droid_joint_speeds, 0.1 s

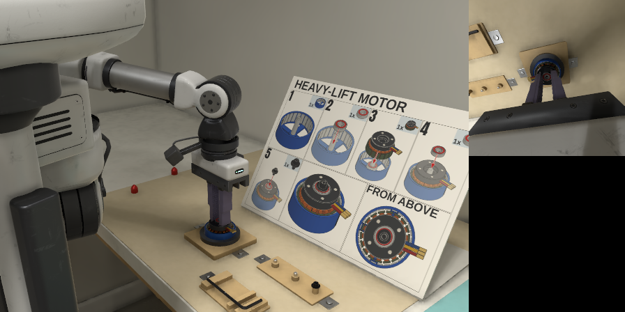R joints -67 109 79 140 70 82 -58, 541 -36 915, 0 0 -100, 26 97 0, 18. Torso joints 572. Base. Camera -76 -526 1332, 75 56 -36, 59 -80 0

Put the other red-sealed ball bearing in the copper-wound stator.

[0.00, 0.00, 0.00, 0.00, 0.00, 0.00, 0.00, 0.70, 0.000, 0.000, 0.000, 0.00]
